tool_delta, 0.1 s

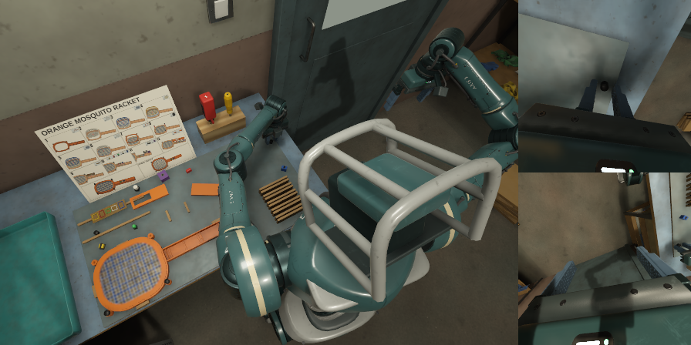R 477 664 596, 0 100 0, -95 0 -32, 110. L 82 959 643, 0 100 0, 88 0 48, 28. Base. Camera 989, 3 89 46, 100 -3 0

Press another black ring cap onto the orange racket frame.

R500500500 L500500505500500500500 B500500500
